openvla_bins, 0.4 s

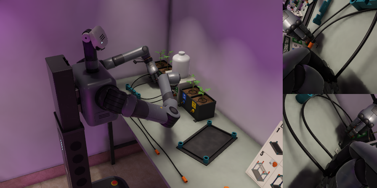R 198 11 1953, 35 73 59, -45 -42 78, 3, tips 21 41 122, 24 57 125, 6 62 125, -14 42 57. L 100 -102 2148, 33 73 60, -34 -50 80, 2, tips 21 -41 122, 24 -58 125, 6 -62 124, -13 -42 57. Base. Camera 1060, -1 -86 -51

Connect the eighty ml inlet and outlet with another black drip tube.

115 126 128 128 124 126 79 125 99 137 130 149 132 128 145 133 128 127 134 118 129 124 127 130 130 81 124 159 137 130 108 132 128 113 133 128 130 134 129 128 126
